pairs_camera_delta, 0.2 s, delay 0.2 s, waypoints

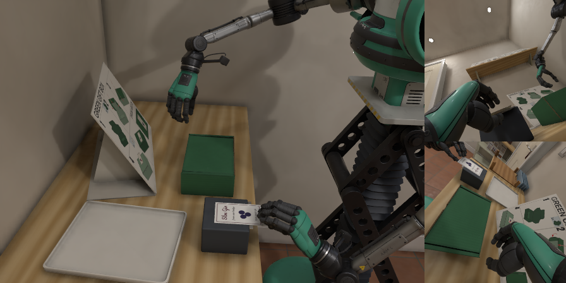R -78 -84 1210, -2 78 63, -36 58 -73, 30, tips 15 24 124, 21 69 126, 4 70 125, -13 70 122, -28 72 109. L 129 177 913, -87 -13 47, 12 87 47, 20, tips 15 -30 125, 21 -65 125, 4 -64 125, -13 -64 122, -27 -67 109. Base. Camera 671, 4 -87 -49

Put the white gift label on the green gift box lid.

R: position x=+0 y=+1 z=+1 rotation rx=-0.1 ry=+0.3 rz=+0.2 grip=-1 thumb thumb_x=+0 thumb_y=+0 thumb_z=+0 middle middle_x=+0 middle_y=+0 middle_z=+0 little little_x=+0 little_y=+0 little_z=+0 | L: position x=-14 y=+1 z=+1 rotation rx=-0.3 ry=+0.8 rz=-0.2 grip=-15 thumb thumb_x=+0 thumb_y=-9 thumb_z=+0 index index_x=+0 index_y=+7 index_z=+0 middle middle_x=+0 middle_y=+8 middle_z=+0 ring ring_x=+0 ring_y=+9 ring_z=+0 little little_x=+0 little_y=+8 little_z=+0 | base forward=+0 left=+1 turn_left=+0.0
